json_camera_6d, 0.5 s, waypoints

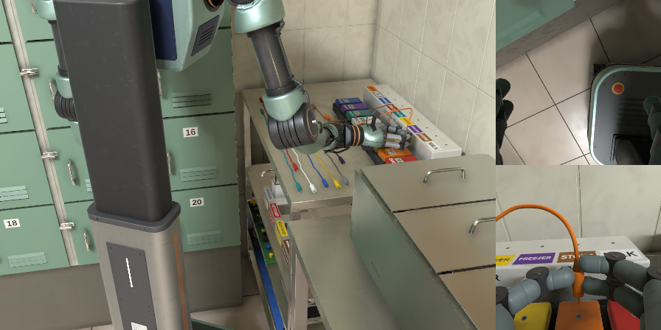R 464 -88 1479, 98 -3 18, 17 48 -86, 4, tips 0 -12 129, 12 8 130, -12 10 131. L -396 223 1735, 5 79 62, 94 18 -30, 126, tips 0 75 145, 12 -74 147, -12 -74 147. Base. Camera 1641, -3 -87 -49
{"right": {"position": [0.464, -0.088, 1.479], "rotation": [0.061, -0.876, -0.478, 0.171, 0.481, -0.860], "gripper": 0.004, "thumb": [0.000, -0.012, 0.129], "index": [0.012, 0.008, 0.130], "middle": [-0.012, 0.010, 0.131]}, "left": {"position": [-0.396, 0.223, 1.735], "rotation": [0.341, -0.593, 0.729, 0.939, 0.176, -0.296], "gripper": 0.126, "thumb": [0.000, 0.075, 0.145], "index": [0.012, -0.074, 0.147], "middle": [-0.012, -0.074, 0.147]}, "base": [0.000, 0.000, 0.000]}

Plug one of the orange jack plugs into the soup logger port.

{"right": {"position": [0.457, -0.080, 1.483], "rotation": [0.079, -0.887, -0.454, 0.171, 0.461, -0.871], "gripper": 0.000, "thumb": [0.000, -0.004, 0.124], "index": [0.012, 0.002, 0.127], "middle": [-0.012, 0.002, 0.127]}, "left": {"position": [-0.396, 0.223, 1.735], "rotation": [0.341, -0.593, 0.729, 0.939, 0.175, -0.296], "gripper": 0.126, "thumb": [0.000, 0.075, 0.145], "index": [0.012, -0.074, 0.147], "middle": [-0.012, -0.074, 0.147]}, "base": [0.000, 0.000, 0.000]}
